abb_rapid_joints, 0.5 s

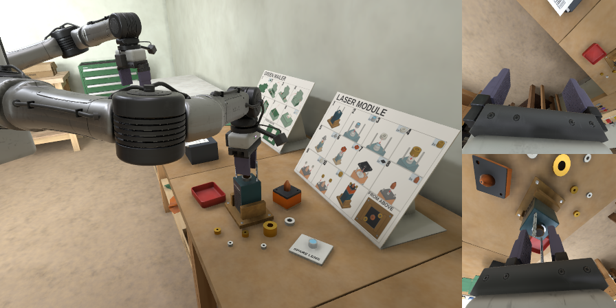R joints 75 83 -83 101 87 -82 -87, 432 -531 145, 0 0 -100, -97 -26 0, 32. L joints 102 6 -84 94 103 -96 89, 441 -80 330, 0 0 -100, 0 -100 0, 94. Torso joints 362. Base. Camera -128 -963 495, 69 60 -40, 63 -77 -6
T_ROB_R: MoveAbsJ [75.0,82.7,-83.3,100.7,86.8,-82.5,-86.8], vmax, fine, tool0;
T_ROB_R: g_MoveTo 32.0;
T_ROB_L: MoveAbsJ [102.1,5.9,-84.1,93.9,102.5,-96.2,89.3], vmax, fine, tool0;
T_ROB_L: g_MoveTo 94.0;
Set_torso [362.0];
Set_base [0.0,0.0,0.0];

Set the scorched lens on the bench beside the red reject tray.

T_ROB_R: MoveAbsJ [73.9,82.5,-83.8,100.3,86.4,-80.8,-86.9], vmax, fine, tool0;
Set_base [0.1,0.0,0.0];
